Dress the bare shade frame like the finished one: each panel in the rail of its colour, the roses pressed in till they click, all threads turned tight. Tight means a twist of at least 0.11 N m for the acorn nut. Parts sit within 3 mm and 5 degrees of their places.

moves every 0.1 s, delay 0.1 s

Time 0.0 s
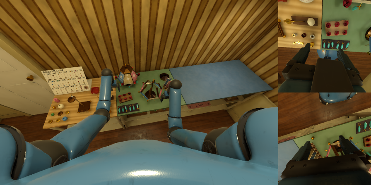C557 R563684347500600500400500493094e556649271 L441684374500600500600500507094e444635294

hold
R503501503500496499500
R509504508499489498500
R516506515498481496500
R522509521497475495460
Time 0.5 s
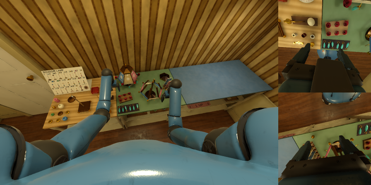C557 R566685350502600499402502482094e557649273 L441684374500600500600500507094e445635295

R525510523497471495460
R526509524497470494460
R526508524497470494462
R526508524497470494500 L500499499
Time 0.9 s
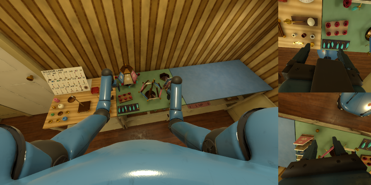C557 R577689360511599497419507442044e559645282 L441684374500600500600500507094e444635294

R526508524497469494500
R526508524497469494500
R526509524496470494500
R526509524496470494500
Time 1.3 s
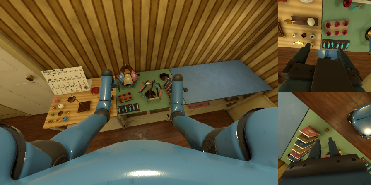C557 R588693371521598499455509411028e562641292 L441684374500600500600500507094e445636294

R526508524497469494500
R526506523497469494500
R525506523496470494500
R523506522496472494500
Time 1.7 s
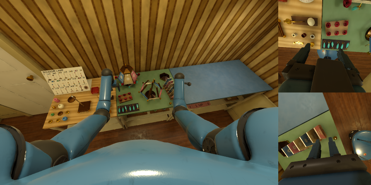C557 R600697381529596505500505400028e565636300 L441684373500600500600500507094e444635294

R518510517498478495500
R512514510499486497500
R506512505499492498500
R502505502
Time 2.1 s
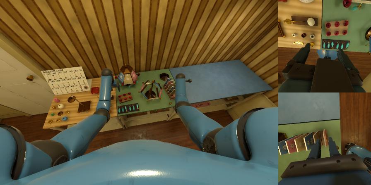C557 R607702388532594509529499404028e568631306 L441684373500600500600500507094e444635294

hold
hold
R499501499
R498507499501501501500
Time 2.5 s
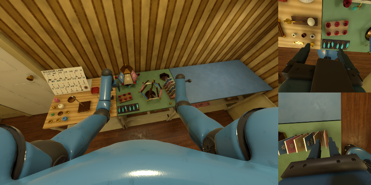C557 R607703388533594510530499405028e569630307 L441684374500600500600500507094e445635294

R498513499
R499514499
R499512500
R499511500
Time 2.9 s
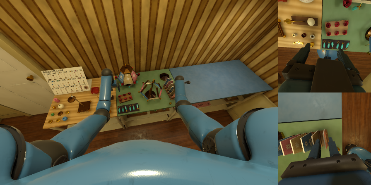C557 R606708388532594510529500404028e569630307 L441684373500600500600500507094e444635294

R500510500
R500506500
hold
hold
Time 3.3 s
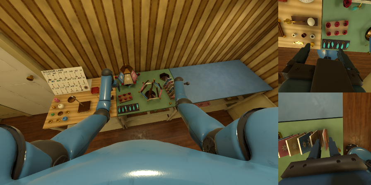C557 R606712388532594510529500404028e569628309 L441684373500600500600500507094e444635294

R500499499500500500472
hold
hold
R500500500
hold
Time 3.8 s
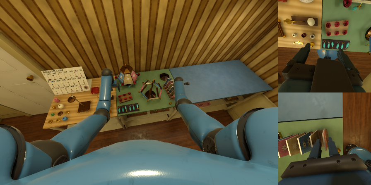C557 R606711388532594510529500404018e569628309 L441684374500600500600500507094e444635294

hold
hold
hold
R500489500
R499478500
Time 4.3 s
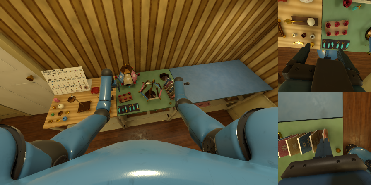C557 R606712388532594510529500404003e569628309 L441684373500600500600500507094e444635294

R493472498499498500500
R484470497497495501500
R470472495493491502500
R457475495490486502500
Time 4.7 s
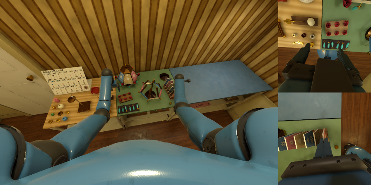C557 R603700387531594510533499406003e567632304 L441684373500600500600500507094e444635294

R451480499488481501500
R451484505486478500500
R458486514488475498500
R465486520492473495500
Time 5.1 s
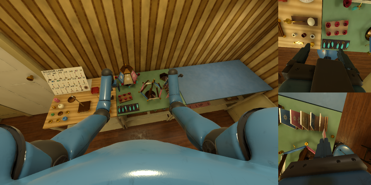C557 R583691387529596501557484419003e559631307 L441684374500600500600500507094e445635294

R467482516498473494500
R466476507504473495500
R462475497507476498500
R461479492507481501500
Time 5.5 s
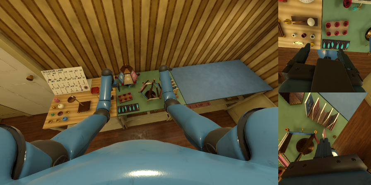C557 R567683393535593510583475450003e551631307 L441684373500600500600500507094e445635294

R471493492505488502500
R484506495503493501500
R494508499
hold
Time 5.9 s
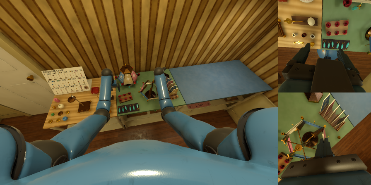C557 R555679391530592525592479466003e548638299 L441684374500600500600500507094e445635295

hold
hold
R500499499
hold
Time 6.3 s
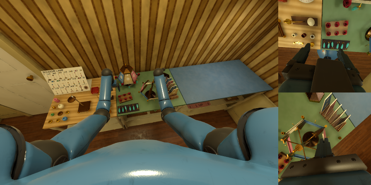C557 R554680390530592525592479467003e548638297 L441684373500600500600500507094e444635294

R500499499
hold
hold
hold
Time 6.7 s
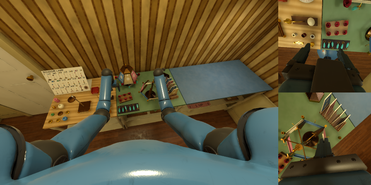C557 R554680390530592525592479466003e548638297 L441684374500600500600500507094e445635294

R500502499
R499504499501499500500
R499505500
R500505500
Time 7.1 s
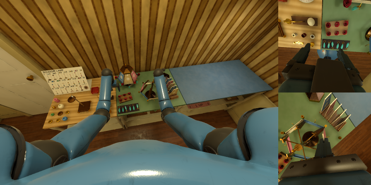C557 R554681390530592525592480467003e548638297 L441684373500600500600500507094e445635294

R500505500
R500506500
R499505500
R499505500500500499500
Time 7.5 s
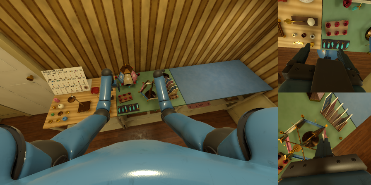C557 R554684390530592526592480467003e548638296 L441684373500600500600500507094e444635294

R499505500
R498505500
R498505500500500499500
R499503500
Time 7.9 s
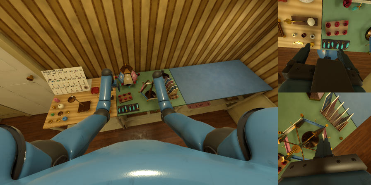C557 R554686391530592526592479467003e547638297 L441684373500600500600500507094e445635294

hold
hold
R500501500500500500510
hold
hold
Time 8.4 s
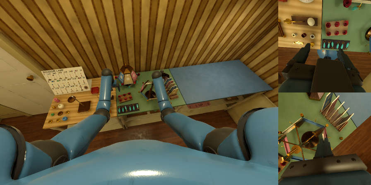C557 R553687391531591525592478467003e547638297 L441684374500600500600500507094e445635294

hold
R499499500
R496499501
R492499502
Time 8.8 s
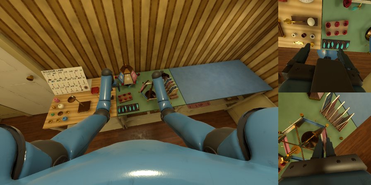C557 R553687391531592525592478467013e547638297 L441684373500600500600500507094e444635294

R491499503
R492500503
hold
hold
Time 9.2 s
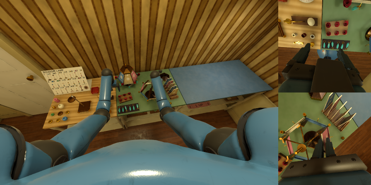C557 R550687392531591525592478467013e546637298 L441684374500600500600500507094e445635294

hold
hold
R499498500 L498499499
R497491501 L489495497502498501500
R495483501 L479489494505495502500
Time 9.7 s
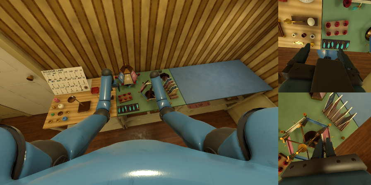C557 R549687392531592525592478467013e545637298 L441684373500600500600500507094e444635294

R499479497498501501500 L468481491507491502500
R504477492496503501500 L460474488508488502500
R504472489494507502500 L457470488509487503500
R499467489492509503515 L457469488509486504500
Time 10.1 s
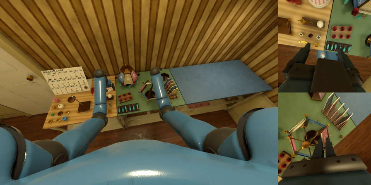C557 R549679391531592522591478466013e545636300 L428676370497599510598502519094e441639288

R486468500495508505500 L457469487509484504500
R474473514499507505500 L458469485509483504500
R471484525503506505500 L459471480510482505500
R473495530507504504500 L461475473511482506500
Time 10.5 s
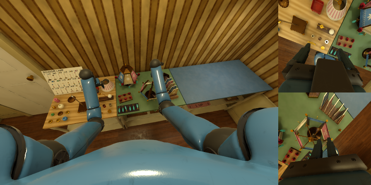C557 R545667390528595513588480458019e543630308 L411664365489597521592503539094e435642283

R481500525507503503500 L466480464511484507500
R488500517506502503500 L470485457510486509500
R495500508 L471489455510488510500
L469491456511489510500
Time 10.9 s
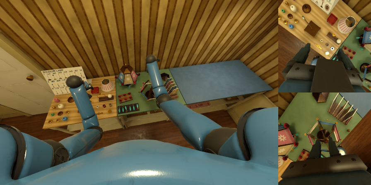C557 R535664402523595520586489451028e540624313 L394653348471590532577502563094e436647269

R500499500 L464492460510490511500
L459494465509491511500
L453495471509492510500
L451495474509493509500
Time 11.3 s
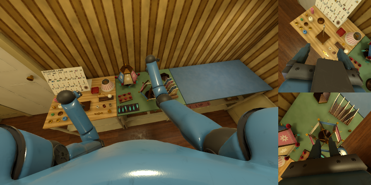C557 R534664402522595521586490451028e539623314 L378649331452578540566503575094e440651253

L451494475509493509500
L451492475508493510500
L451490474508493510500
L453488473508493510500
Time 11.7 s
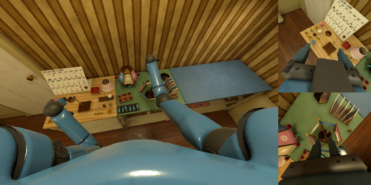C557 R534664402522595521586490451028e539623314 L356646319437565544558501582094e442651247

L457485472507493510500
L461483473506494509500
L471484479505495507500
L481487487503497505500
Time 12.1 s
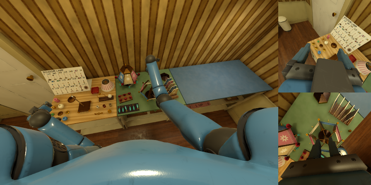C557 R534664402522595521586490451028e539624314 L337640307425550543549499587094e440651247

L491492494501498503500
L498497498
hold
hold
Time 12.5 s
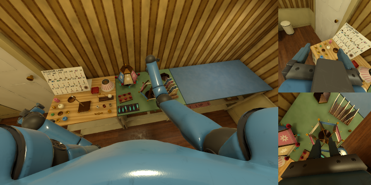C557 R534664402522595521586490451028e539624314 L332637303421545542546499589094e439651247

hold
hold
B501499500
B504494498
B509488496
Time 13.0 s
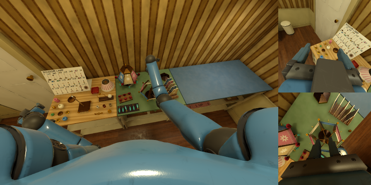C557 R534664402522595521586490451028e539624314 L332637304421545542546499589094e439651247

B515481494
B520475493
R504503503 B523469491
B526465490
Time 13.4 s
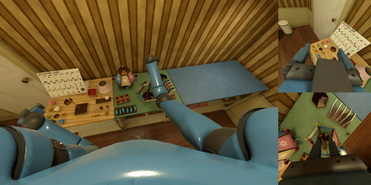C557 R535664403523595521586490451028e540624315 L332637304421546542546499589094e440651248

B529462488
B531459487
B532457487
B533456487
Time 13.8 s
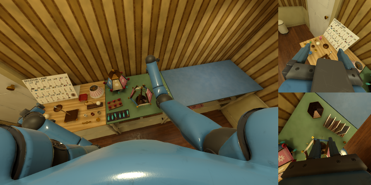C557 R534664402522595521586490451028e542624315 L332637304421546542546499589094e441651249

B534456487
B534456487
B532458487
B530460487
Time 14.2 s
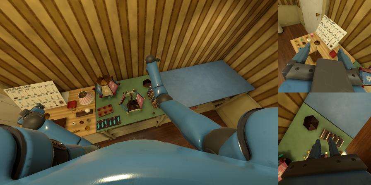C557 R534664402522595521586490451028e539624313 L332637303421545542546499589094e438651247

B527464489
B524468490
B521473492
B517478493
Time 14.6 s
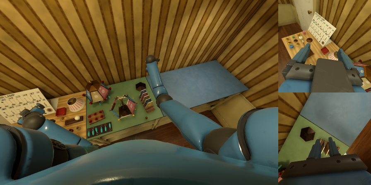C557 R534665402522595520586490451028e539624313 L332636303421545542546499589094e438651246

B512484495
B507491497
hold
hold
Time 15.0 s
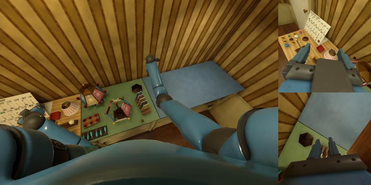C557 R534665402522595520586491451028e538624313 L332636303421545542546499589094e438651246

hold
hold
hold
hold
